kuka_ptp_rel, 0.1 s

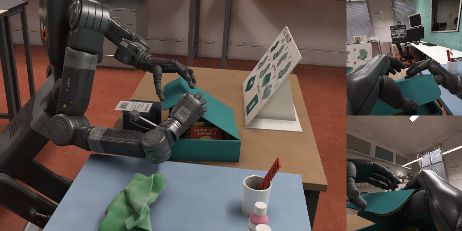R joints -16 9 54 104 129 -80 -51, 286 -378 938, 58 78 -21, 52 -17 83, 3, tips 14 31 124, 21 48 125, 4 50 124, -13 49 121, -28 49 109. L joints 51 -15 -92 104 -14 -70 100, 252 -340 958, 13 -72 -68, -83 30 -48, 82, tips 15 3 124, 21 -94 126, 4 -94 125, -13 -95 122, -27 -94 107. Torso joints 283. Base. Camera -210 -1507 1468, 33 84 -43, 94 -35 3

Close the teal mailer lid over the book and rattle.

R: PTP_REL {A1 0.00, A2 0.01, A3 0.02, A4 0.13, A5 0.02, A6 0.07, A7 0.10}
R: GRIP(0.0)
L: PTP_REL {A1 -0.78, A2 -0.30, A3 0.07, A4 -0.13, A5 -1.47, A6 -0.83, A7 -0.37}
L: GRIP(79.0)
